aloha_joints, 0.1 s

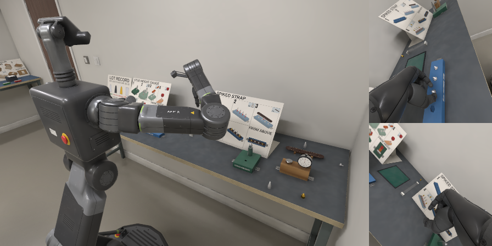R joints 75 59 -57 112 69 -81 33, 481 -250 302, 0 0 -100, 97 26 0, 12, tips 15 28 124, 15 66 125, 7 43 74, -10 41 66, -22 39 60. L joints 44 41 -53 85 77 -57 -34, 501 179 35, 0 0 -100, -49 87 0, 7, tips 15 -32 124, 16 -65 125, 6 -44 70, -10 -40 63, -21 -40 57. Torso joints 391. Base. Camera -350 -795 699, 70 55 -45, 59 -81 -7
[0.764, 0.715, -0.924, 1.476, 1.337, -0.997, -0.592, 0.07, 0.015, -0.032, 0.124, 0.016, -0.065, 0.125, 0.006, -0.044, 0.070, -0.010, -0.040, 0.063, -0.021, -0.040, 0.057, 1.312, 1.035, -0.996, 1.958, 1.210, -1.406, 0.582, 0.12, 0.015, 0.028, 0.124, 0.015, 0.066, 0.125, 0.007, 0.043, 0.074, -0.010, 0.041, 0.066, -0.022, 0.039, 0.060, 0.391, 0.000, 0.000, 0.000]

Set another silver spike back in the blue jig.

[0.774, 0.727, -0.918, 1.504, 1.332, -1.012, -0.560, 0.07, 0.015, -0.032, 0.124, 0.016, -0.064, 0.125, 0.006, -0.044, 0.070, -0.010, -0.041, 0.062, -0.021, -0.040, 0.057, 1.312, 1.035, -0.996, 1.959, 1.210, -1.406, 0.583, 0.12, 0.015, 0.028, 0.124, 0.015, 0.065, 0.125, 0.007, 0.043, 0.073, -0.010, 0.041, 0.065, -0.021, 0.039, 0.059, 0.391, 0.000, 0.000, 0.000]
